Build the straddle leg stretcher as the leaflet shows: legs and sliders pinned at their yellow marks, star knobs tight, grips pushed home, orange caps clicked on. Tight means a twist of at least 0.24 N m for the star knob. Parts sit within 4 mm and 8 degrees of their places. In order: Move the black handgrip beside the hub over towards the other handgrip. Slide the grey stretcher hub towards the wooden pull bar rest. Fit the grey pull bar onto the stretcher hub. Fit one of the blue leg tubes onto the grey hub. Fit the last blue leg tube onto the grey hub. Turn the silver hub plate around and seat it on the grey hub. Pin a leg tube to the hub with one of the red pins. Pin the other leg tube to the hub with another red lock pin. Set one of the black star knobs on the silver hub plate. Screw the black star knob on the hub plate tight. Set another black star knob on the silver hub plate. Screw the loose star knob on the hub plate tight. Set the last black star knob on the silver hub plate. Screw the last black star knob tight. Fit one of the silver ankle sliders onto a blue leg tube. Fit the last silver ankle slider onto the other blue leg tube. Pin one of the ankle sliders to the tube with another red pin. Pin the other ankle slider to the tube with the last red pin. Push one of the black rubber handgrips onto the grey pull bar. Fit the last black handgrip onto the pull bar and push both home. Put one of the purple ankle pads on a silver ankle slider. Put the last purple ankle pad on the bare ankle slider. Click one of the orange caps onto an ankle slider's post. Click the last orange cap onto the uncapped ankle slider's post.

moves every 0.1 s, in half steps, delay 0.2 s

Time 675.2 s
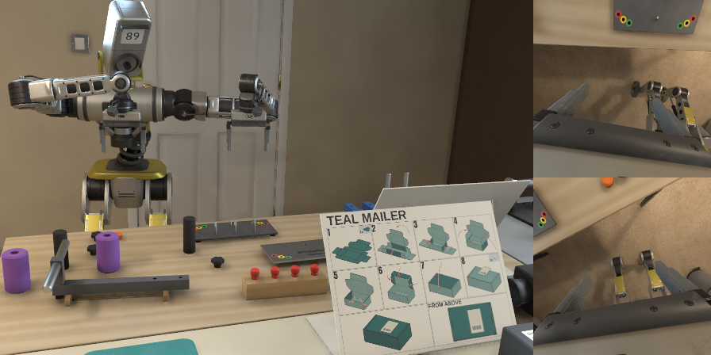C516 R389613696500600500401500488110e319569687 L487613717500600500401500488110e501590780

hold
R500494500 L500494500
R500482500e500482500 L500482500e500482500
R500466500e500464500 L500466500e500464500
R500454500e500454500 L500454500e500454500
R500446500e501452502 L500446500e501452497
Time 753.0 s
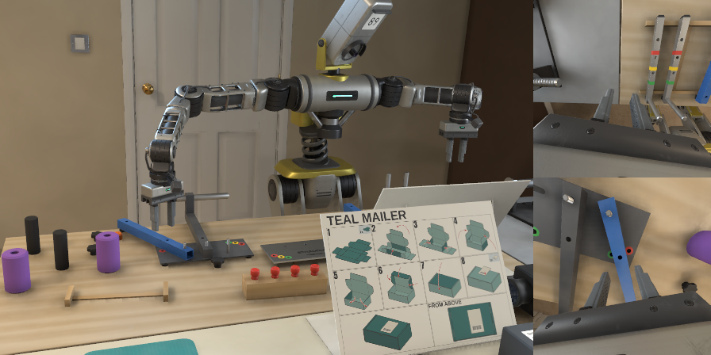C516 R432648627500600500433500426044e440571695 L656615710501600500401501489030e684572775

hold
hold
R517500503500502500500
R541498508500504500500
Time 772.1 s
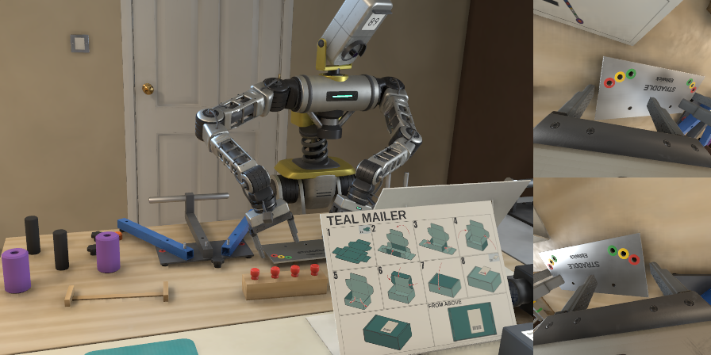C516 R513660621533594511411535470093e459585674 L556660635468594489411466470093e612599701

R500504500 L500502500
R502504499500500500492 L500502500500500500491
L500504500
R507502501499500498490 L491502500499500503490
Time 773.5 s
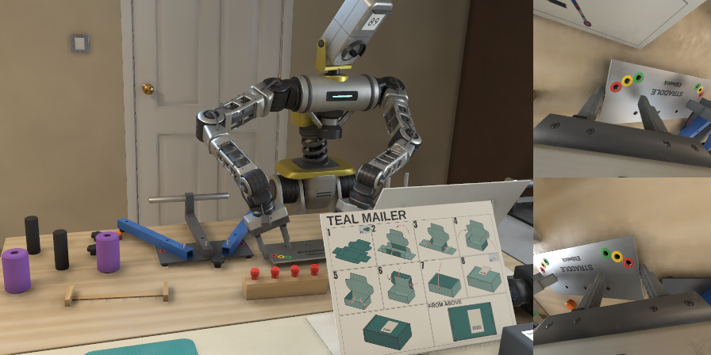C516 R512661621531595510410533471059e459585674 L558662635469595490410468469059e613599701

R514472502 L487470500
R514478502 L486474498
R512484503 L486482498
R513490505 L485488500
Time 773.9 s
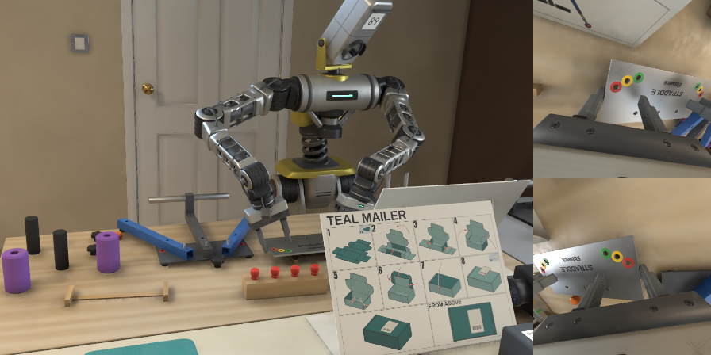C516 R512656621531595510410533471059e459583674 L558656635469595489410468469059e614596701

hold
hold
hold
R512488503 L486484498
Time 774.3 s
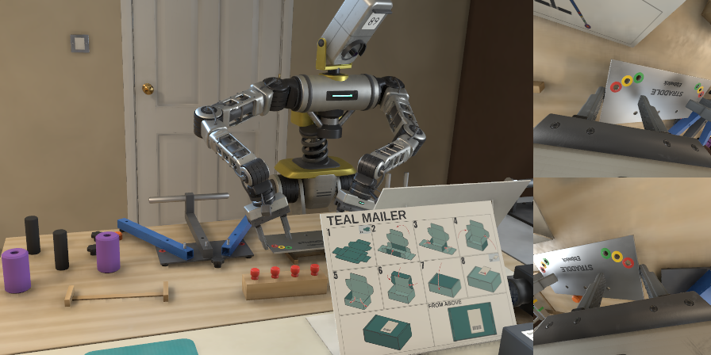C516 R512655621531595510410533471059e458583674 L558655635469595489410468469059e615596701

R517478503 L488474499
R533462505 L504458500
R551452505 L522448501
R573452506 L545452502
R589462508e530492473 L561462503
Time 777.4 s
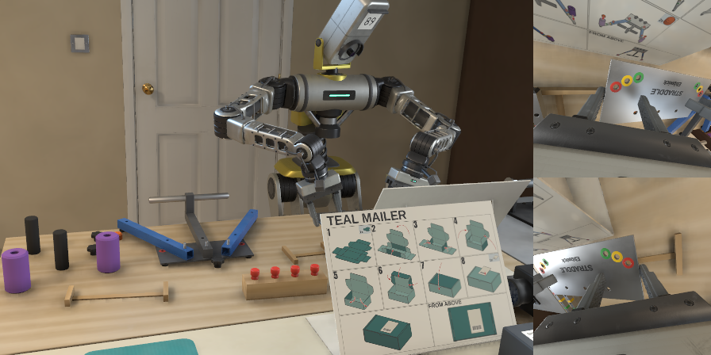C516 R545639626531595508408532476059e473581668 L593639638469595491409468475059e643591706

B495500483
B495500483
B494500483
B494500483
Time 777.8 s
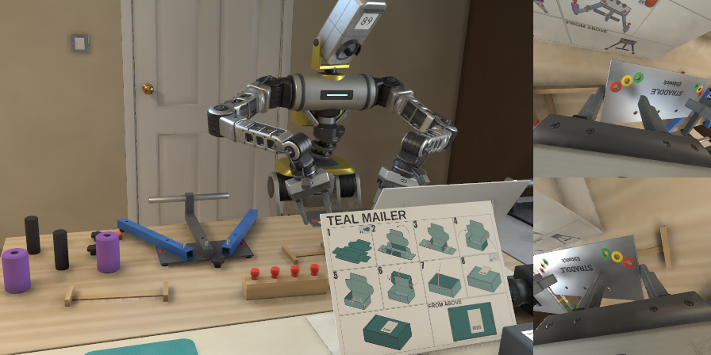C516 R537639629532595507407532481059e467581676 L585639638468595493408468480059e639591703

B495500482
B495500482
B495500483
B494500484
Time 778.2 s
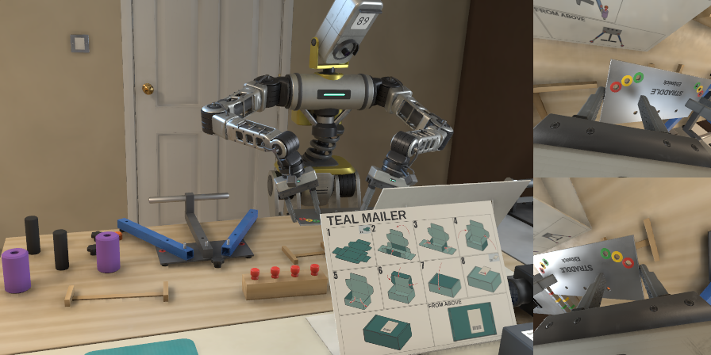C516 R529639632532595505406532486059e461581683 L578639639468595495407468485059e635591701

B495501484
B495501484
B496500485
B496500487
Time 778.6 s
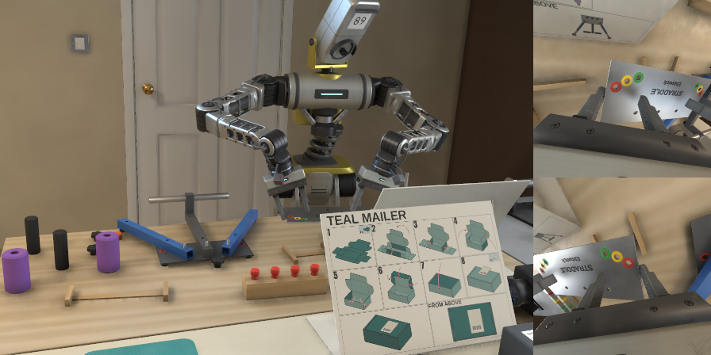C516 R522639636532595503406532491059e457581689 L571639640468595496406468489059e631591699

B496500488
B496500489
B497500490
B497500491
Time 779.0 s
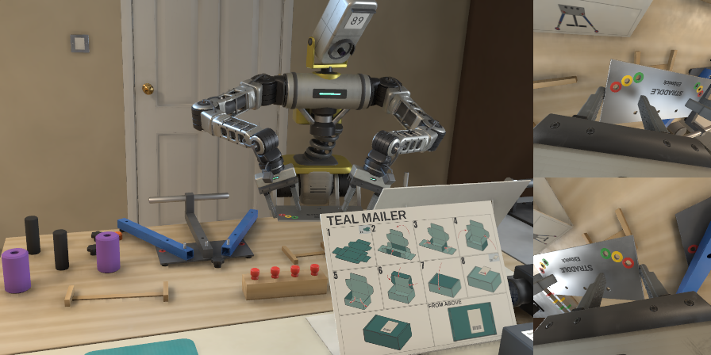C516 R517639639532595502406532495059e454581695 L565639641468595498406468493059e628591698

B498500493
B498500495
B499500496
hold
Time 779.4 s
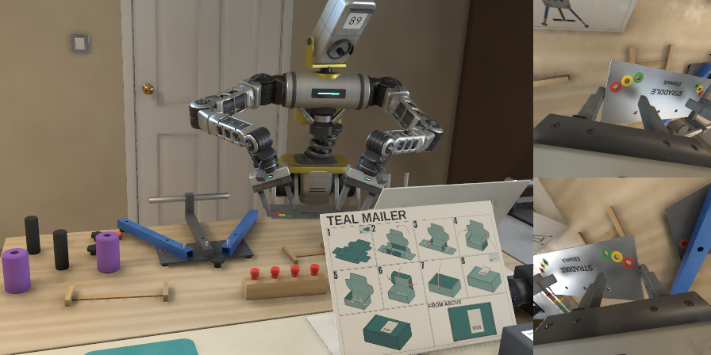C516 R513639641532595501405532497059e452581698 L562639642468595499405468495059e626591697

B500500499
B499500498
B499500496
B498500494
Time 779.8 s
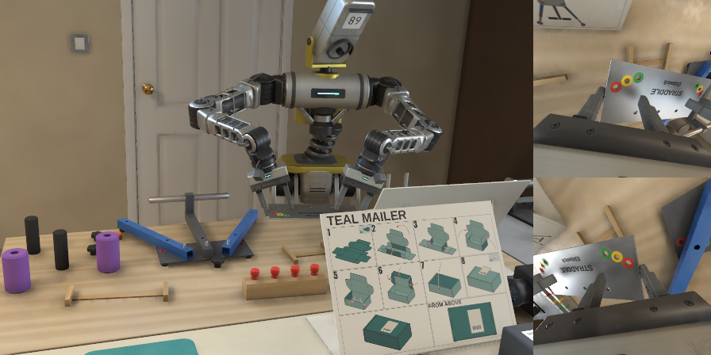C516 R513639641532595501405532497059e452581698 L561639642468595499405468496059e626591697

B498500493
B497500491
B496500489
B496500487
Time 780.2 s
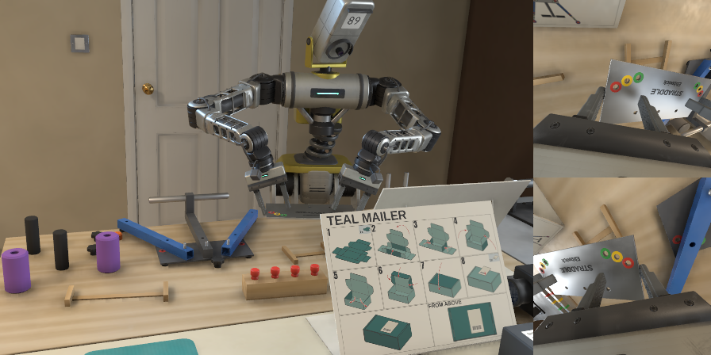C516 R510639643532595500405532499059e450581702 L559639643468595499405468498059e624591696

B496500485
B495500484
B495500484
B495500484
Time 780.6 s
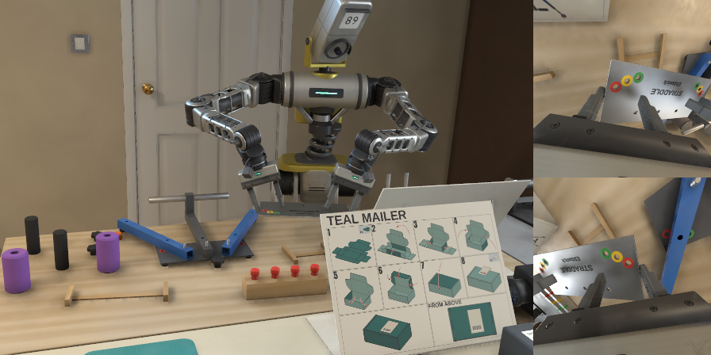C516 R504639646532595499405532503059e447581708 L553639644468595501405468502059e621591695

B495500483
B494500483
B494500483
B495500483
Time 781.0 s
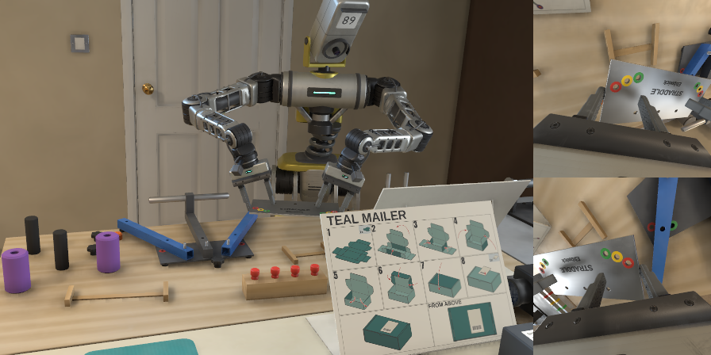C516 R498639651532595497406532508059e443581716 L546639647468595502406468506059e616591694

B496500484
B496500485
B496500487
B496500488
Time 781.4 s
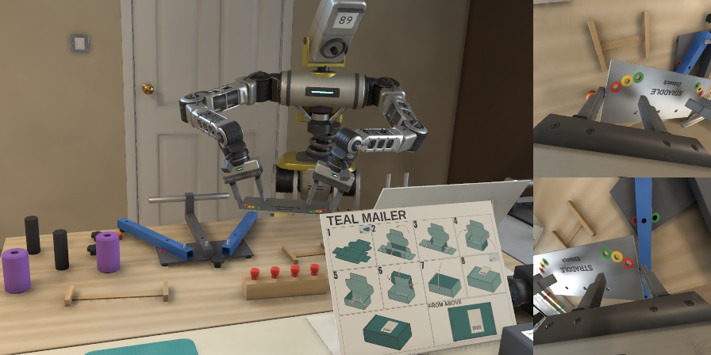C516 R492639656532595496406532513059e440581723 L540639649468595504406468511059e612591693

B496500490
B497500491
B498500494
B499500496
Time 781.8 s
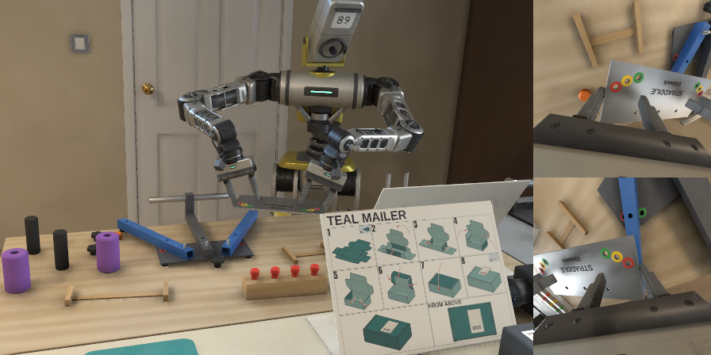C516 R488639660532595495407532516059e439581728 L536639651468595505406468514059e610591693

hold
hold
hold
hold
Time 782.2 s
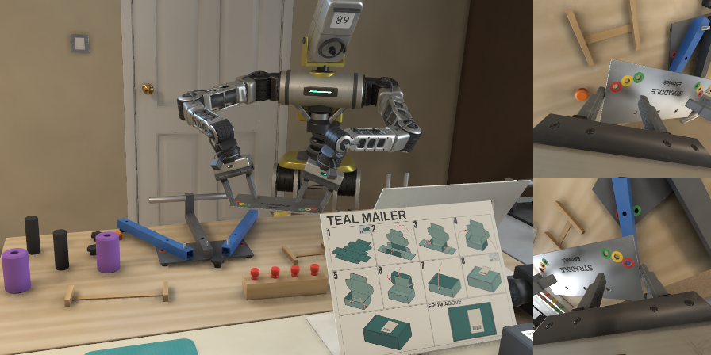C516 R487639661532595494407532517059e438581729 L534639652468595505407468515059e609591693

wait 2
R514484498 L486484504
R518474501 L491474504500504504500
R542468514498510495500 L511466504500512504500
R571468529498520496500 L535468504502522504500
R595478540498526496500 L554480504502528504500
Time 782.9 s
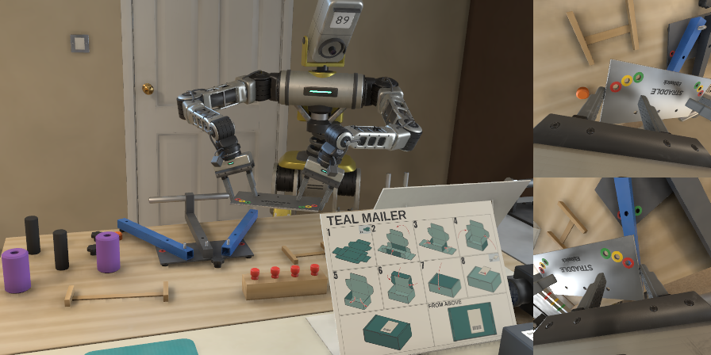C516 R489635662532594493408533520059e438580730 L536635652469595506407468519059e610590692

R608492543498530496500 L563492504501532506500
R614502547499532494500 L564502506501534506500
R616504546498532495500e528504470 L565506508502534504500
R615506544498532495500 L561508509502534504500
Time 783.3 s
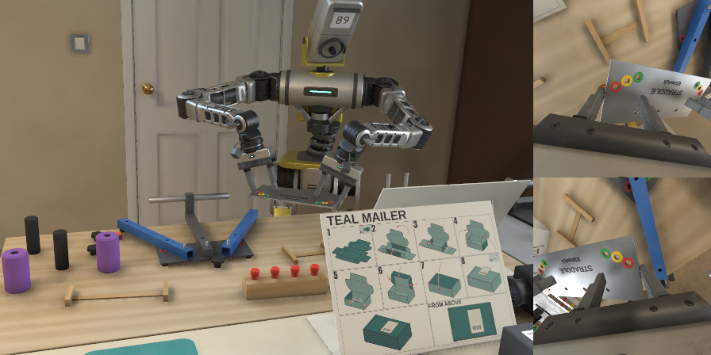C516 R505634671529595487413532537060e438580730 L550633651470595512412468535060e618589693

R616506542498532495500 L561510509502536505500
R618508541498532495500 L560514512504536505500
R619508538498532495500 L559516513503534503500
R618510536496532495500 L557516514502534504500
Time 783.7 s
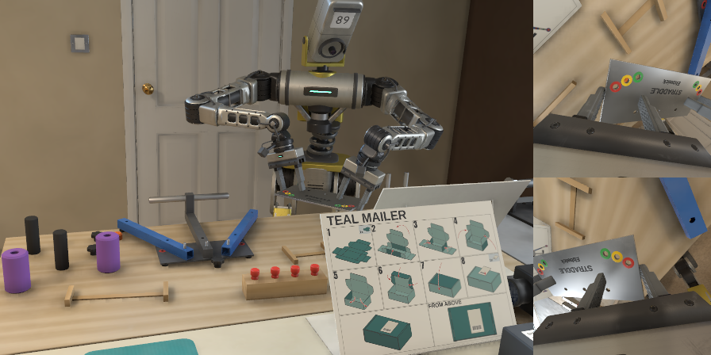C516 R530637683524595480426531559060e449583720 L568636652475594521426467558060e628590696

R618512536496532495500 L556516516502534505500
R618514532496532495500e612528457 L557520518504534505500e527498512
R619516529496532495500e621526467 L557522518503534503500
R617520526494534496500e627530479 L553524520503536503500
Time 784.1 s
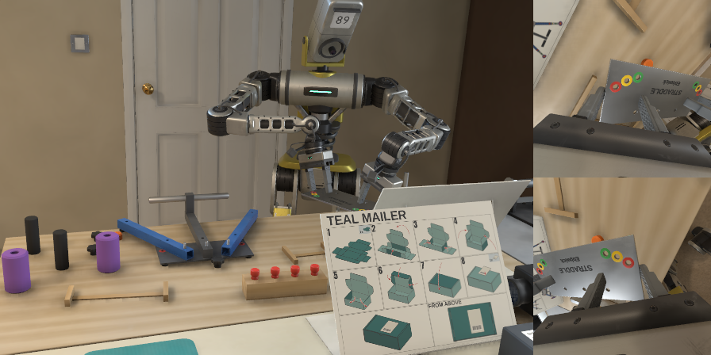C516 R553641692518595475442531575060e471590710 L582640653480594526442467574060e634590698

R613524525494534496500e627546499 L551530521503534503500
R601530518494530496500e612570524 L542538520505530502500
R583536513496526495500e592580542 L531546521505526502500
R547532503496516495500e552560538 L515540518505518502500
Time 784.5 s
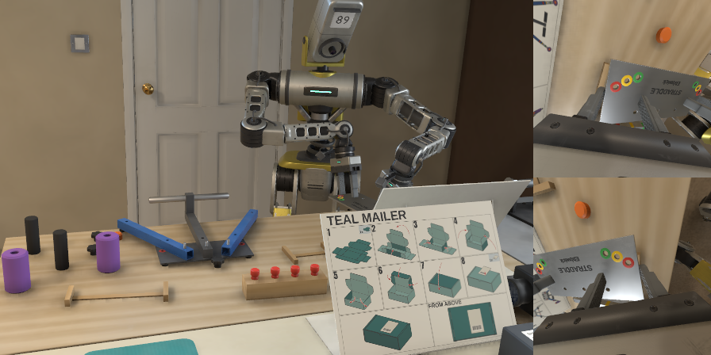C516 R573646699512595471459531586060e491596708 L593645655486595529459467585060e638590700

R518522492e517534523 L501530513
R503512488 L494516511
L494506511
R502496486
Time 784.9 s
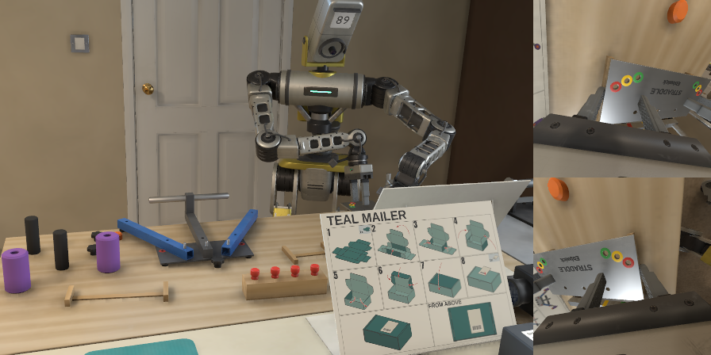C516 R581653702510595471468531589060e504609715 L597653656489594531468467589060e638592701

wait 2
R502496486 L494504511
R502500486496502500500 L494508511505500502500
R502504486 L494512511
R500508487496500500500 L493516510508500503500
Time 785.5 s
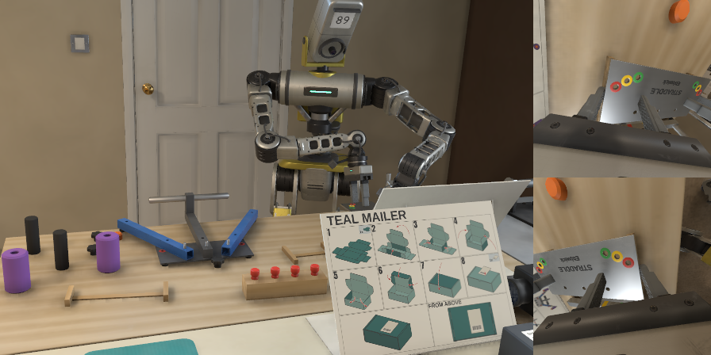C516 R581654702511595471468531589060e504610716 L597653656489594531468467589060e638593701

R500512485 L493520510
R500512485497500499500e498514510 L493520510
R500508487e500518513 L494514511
R501504488e501514511 L492508512
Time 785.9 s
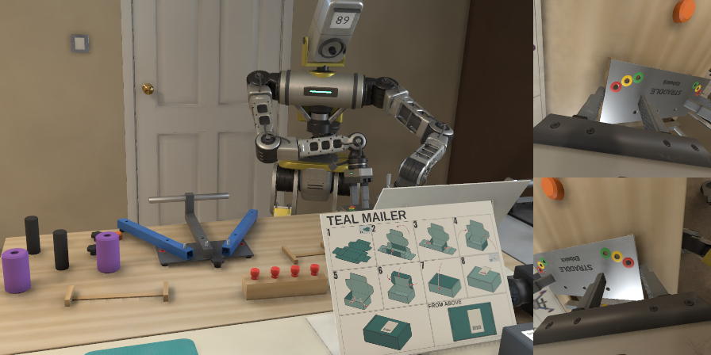C516 R581657702510595471467530589060e504612717 L597657656488594533468465588060e636594701

R500500487 L494506511
R502500486 L494506511
R502502486 L494508511
R503506488 L494510511
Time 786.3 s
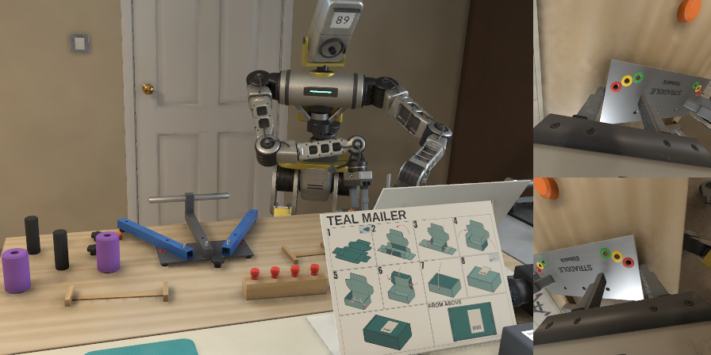C516 R581658702510596472467529590060e504614719 L597659656488594532468465588060e636595701

R500506487 L494512511
R500506487 L494512511
R500504487 L494508511
R503502488 L493506510
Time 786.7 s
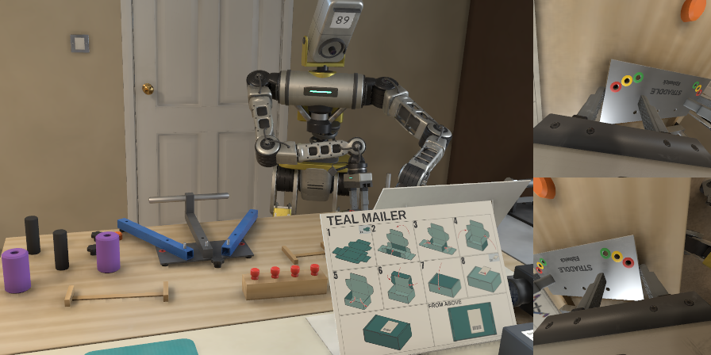C516 R581660702510596472467530590060e504614719 L597661656488594533468465588060e635596701

hold
hold
L494502511
hold
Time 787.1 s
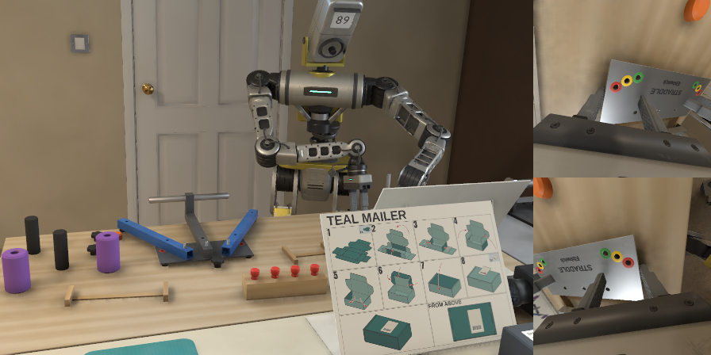C516 R581661702510596472467530590059e504615720 L597661656488594532468465588059e635596701

hold
R500494487495500498516 L494498511505500502516
R500490487495500498532 L494496511505500502533
R500492496 L499494503
R502492499 L502494499
R500490500 L500488500
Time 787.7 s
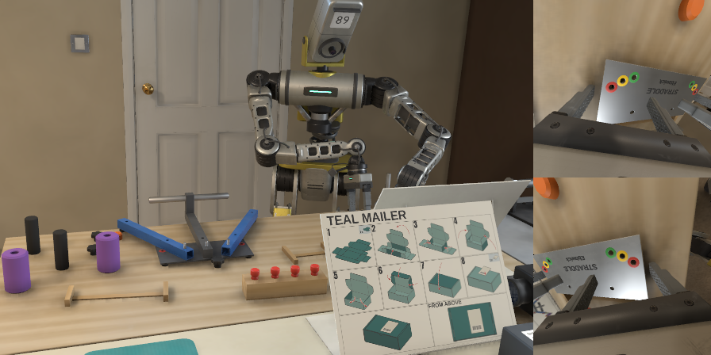C516 R581660700510595470467532589091e504614719 L596661657488593534468464587092e635596701

R500482500 L500480500
R500468500 L500468500
R500456500 L500456500
R500448500 L500448500
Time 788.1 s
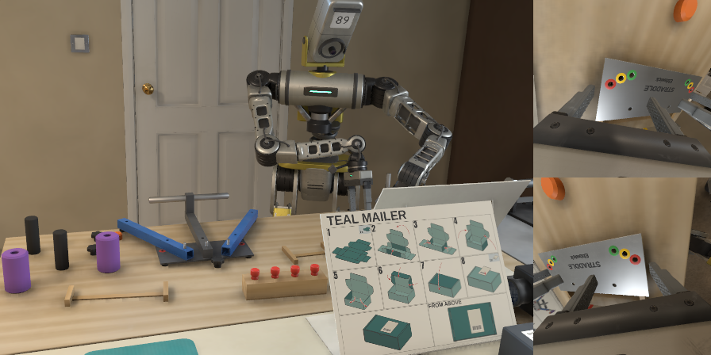C516 R581655700510595470467532589091e504613718 L596657657487593535468463587092e636594701

R500450500e507480486 L500450500
R500464500e506482489 L500462500
R500478500 L500476500500500500500
R500490500 L500490500
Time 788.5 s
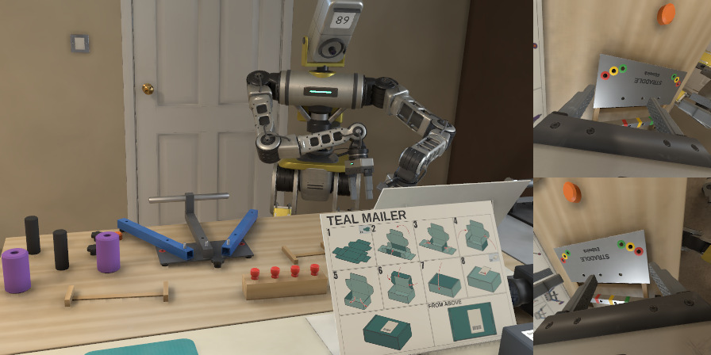C516 R581646700510595470467532589091e505610716 L596647657487593534468463587092e638592701

R500496500
hold
hold
R485494496498494501500 L487490495493492499500
R465488492495486504500 L469476490483484497500
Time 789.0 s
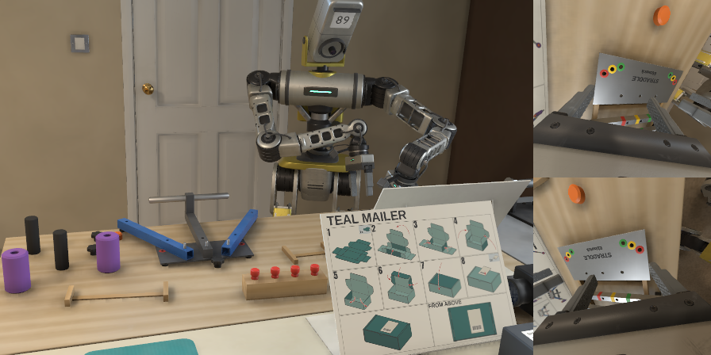C516 R581644700510595470467532589091e505609716 L596645657487593534468463587092e639590701

R434476486492474506500 L442454483472470497500
R408466482489462509500e403472480 L420436475462458498500e506478499
R393460477486454513500e385460484 L408424472454450501500e501474493
R388458476484452514500e378454497 L403422472453448508500
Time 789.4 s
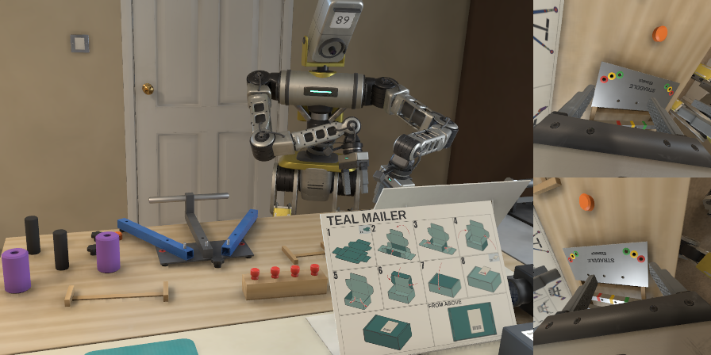C516 R571640698512594467454535582091e491606713 L587638654485597517453478585092e640588701

R386458477485454516500e374448509 L403420470454446514500
R385458475485454516500e376450526 L403418470456448518500
R385458475483454516500e376448541 L405418471457450522500
R385456475484454518500 L411422475461456525500
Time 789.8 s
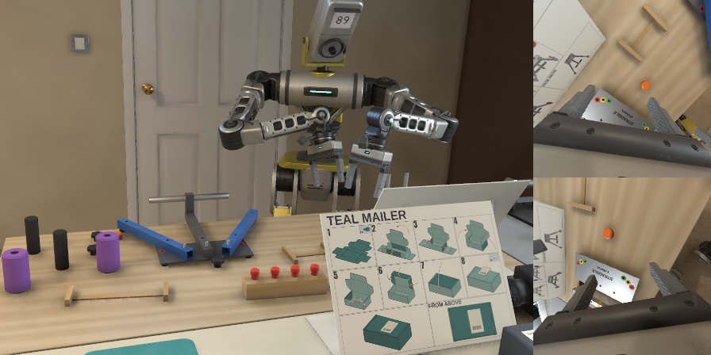C516 R550632693515591461429537560091e471598713 L569623648481596481427499568092e638584699

R385456475482456519500 L434440482470468520500
R385456475482456519500 L459464488481480515500
R386458477483456521500 L481484493491490509500
R386458477481456522500 L495494498
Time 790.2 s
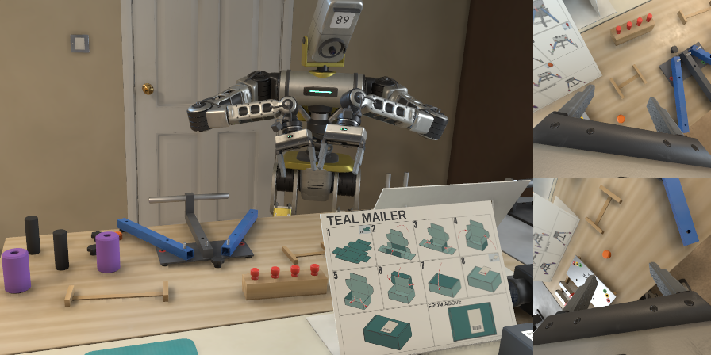C516 R525623688518588455409532527091e445587724 L551607643479583449409502541092e628582694

R385458475481456522500
R385458475481456522500
R390458476481458522500
R400460478481464522500
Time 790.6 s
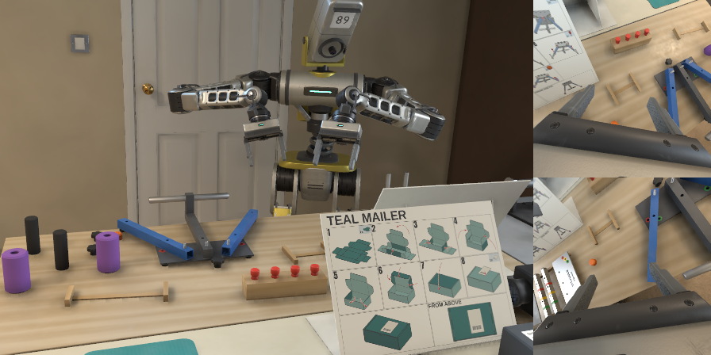C516 R497612682521584449402517487091e425575752 L548605642478580444407500537092e626582693

R424472484486472517500
R452482491492482510500
R478492495495492504500
hold
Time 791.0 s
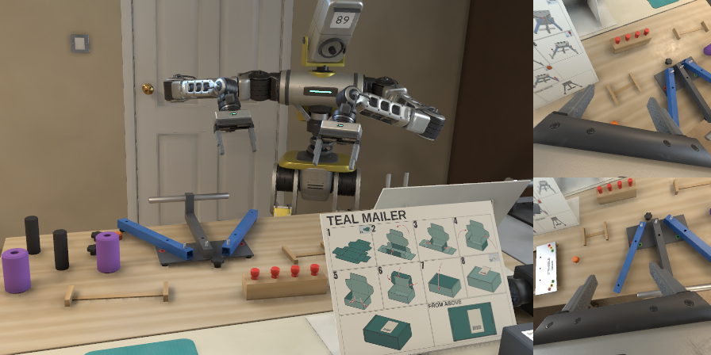C516 R480605678523580445407503464091e421572763 L548605642478580444407500537092e627582693

hold
hold
B500500501
B500500505
R500500500 B500500510
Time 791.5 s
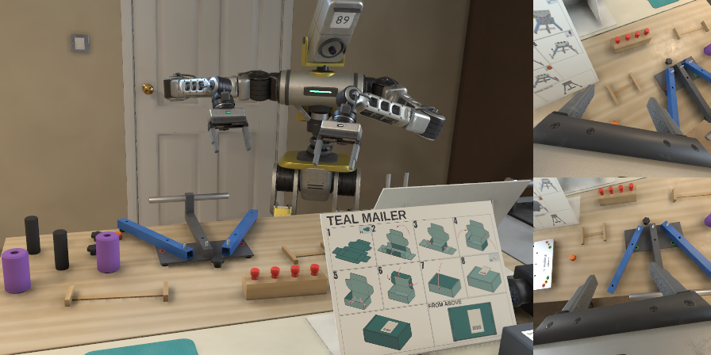C516 R477604677524580444408500461091e421571765 L549605642478580444407500537092e627582693

B501500516
B501500522
B501500528
B501500533
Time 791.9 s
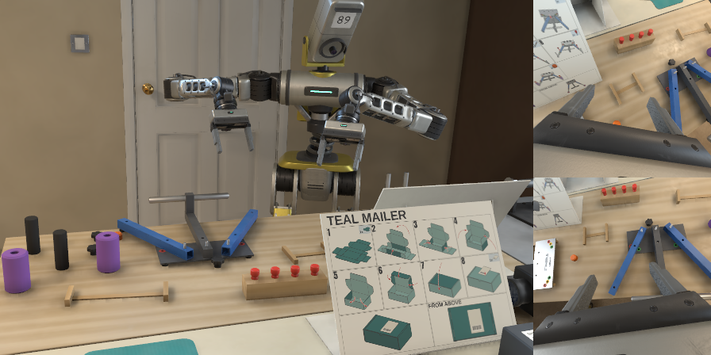C516 R480604675525580445409500458091e421571761 L552605642479580444406500535092e629582695

R502500499 B502500537
L502500499 B502500542
B502500548
B502500553
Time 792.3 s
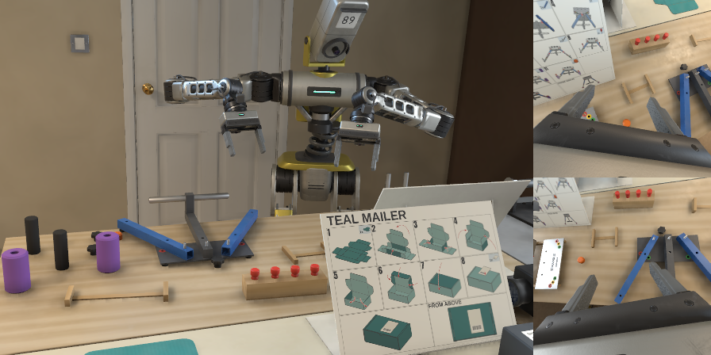C516 R492604667531580448414500448091e425571744 L568605642486580442403500524092e640582705

B503500556
B503500560
L500502500500498500500 B503500565
B503500568
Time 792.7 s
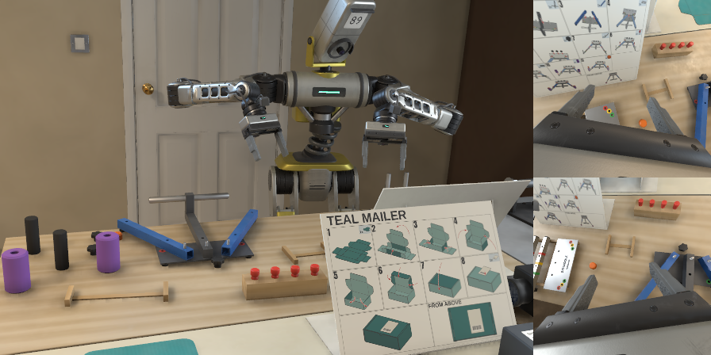C516 R509604659538580453422500437091e431571728 L588605645494580440401500510092e648582716

L501500502 B503501571
R502500499 B503501574
B503500578
B503500580
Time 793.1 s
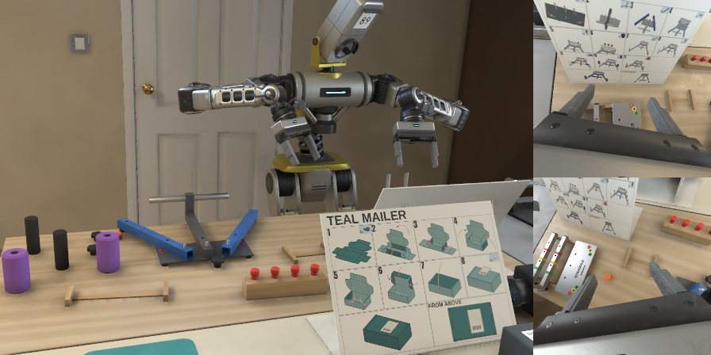C516 R535604652547580462437500423091e445571703 L615605654507580440401500489092e660582736

L500500500 B504500582
B504500583
R500500500500498500500 B504500584
B503501585
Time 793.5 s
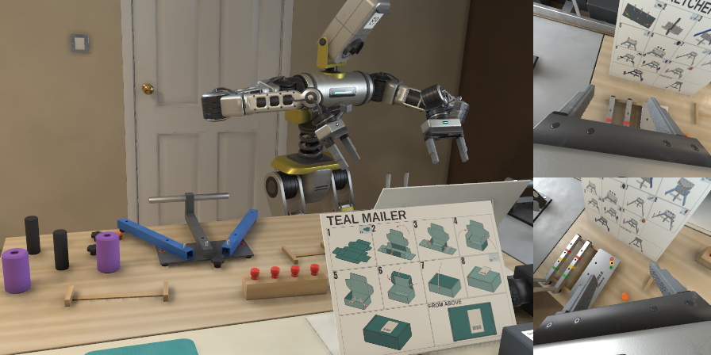C516 R571604651555580476460500408091e474572673 L647605674523580444407500463092e669582769

B503501586
B504500586
B504500586
R500500500 B504500586
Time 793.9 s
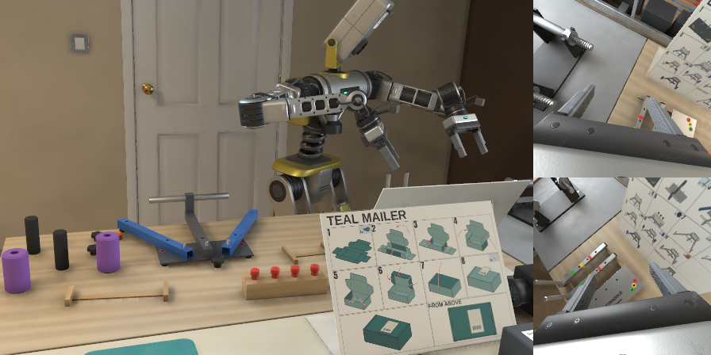C516 R604604659560580491486500401091e504572655 L672605701536580452420500440092e668582798

B504500585
B504500583
B503501582
B503501580
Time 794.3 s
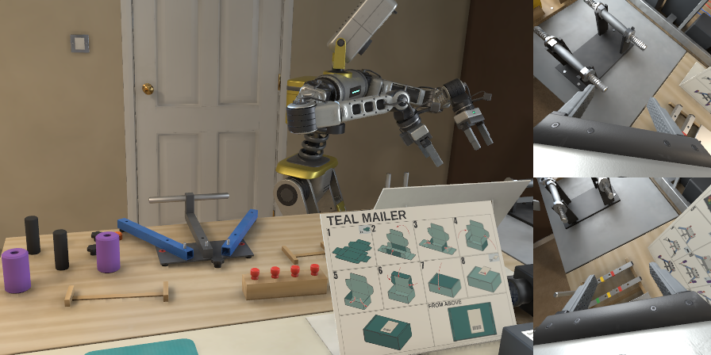C516 R631604672560580505508500400091e530572647 L687605729546580461435500424092e663582819

B503500578
B503500575
R499500498 B503500572
B503500568
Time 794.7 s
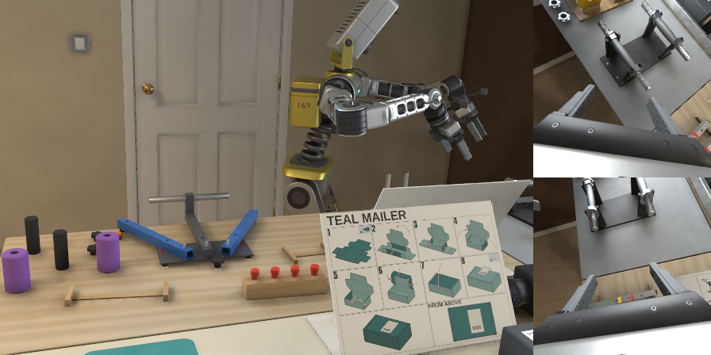C516 R658604696556580521535500406091e571572645 L696605766555580475458500409092e647582849

B503500565
R499500498 B503500561
B503500557
B502500552
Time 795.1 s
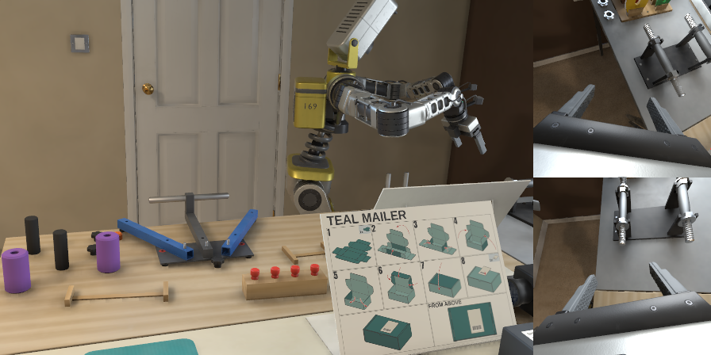C516 R671604716552580531551500414091e592572649 L697605791558580485475500403092e636582862

B502500548
L499500498 B502500543
L501500497 B502500538
B501500533
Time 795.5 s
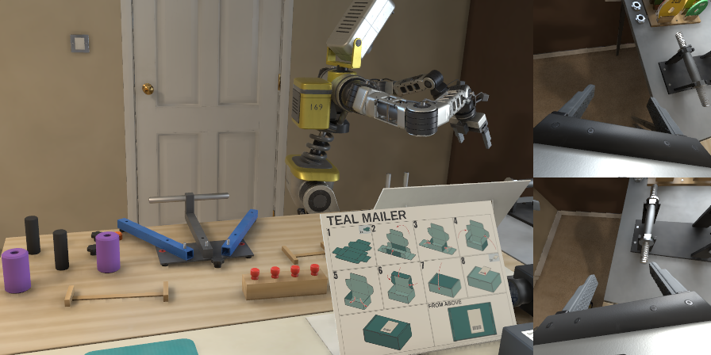C516 R681604737546580540566500424091e617571658 L693605816560580496493500400092e619582875

R499500498 B501500528
R499500498500502500500 B501500523
B501500517
R499500498 L501500497500502500500 B501500511
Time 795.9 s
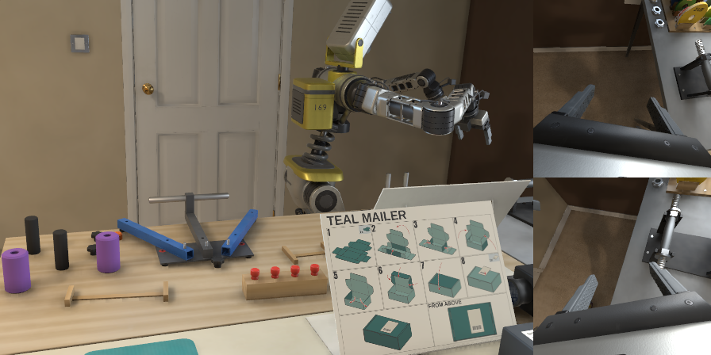C516 R685604748542580543572500430091e625571662 L690605827560580501502500400092e613582879

B500500506
B497500501
L500500500 B488500496
B476501492
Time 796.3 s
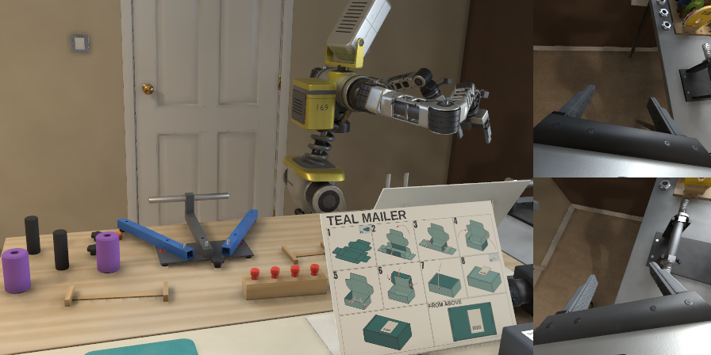C516 R686604752540580545574500433091e629571665 L688605832560580503505500400092e608582881

B464501489
B455500486
B447500484
B440501482
